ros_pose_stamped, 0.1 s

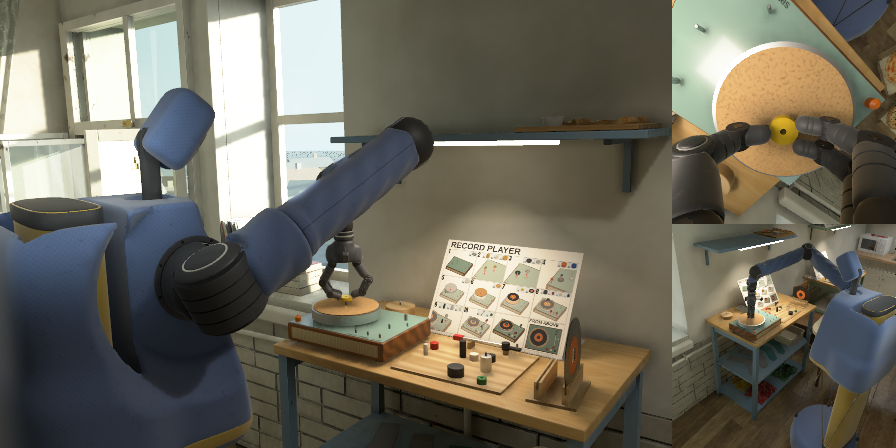R 719 222 123, 1 0 -100, -76 64 0, 26, tips 0 -27 159, 15 22 160, -15 22 160. Base. Camera -401 -1168 623, 61 78 -15, 78 -62 -3
pose: {position: {x: 0.7191, y: 0.2225, z: 0.1227}, orientation: {x: -0.422, y: 0.907, z: -0.001, w: 0.004}}
gripper: {position: 0.0261}
thumb: {thumb_x: 0.0000, thumb_y: -0.0267, thumb_z: 0.1591}
index: {index_x: 0.0152, index_y: 0.0222, index_z: 0.1603}
middle: {middle_x: -0.0152, middle_y: 0.0216, middle_z: 0.1602}
base: {forward: 0.0000, left: 0.0000, turn_left: 0.000}

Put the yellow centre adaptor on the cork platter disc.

pose: {position: {x: 0.7192, y: 0.2226, z: 0.1164}, orientation: {x: -0.422, y: 0.907, z: -0.001, w: 0.004}}
gripper: {position: 0.0117}
thumb: {thumb_x: 0.0000, thumb_y: -0.0181, thumb_z: 0.1552}
index: {index_x: 0.0152, index_y: 0.0143, index_z: 0.1565}
middle: {middle_x: -0.0152, middle_y: 0.0154, middle_z: 0.1575}
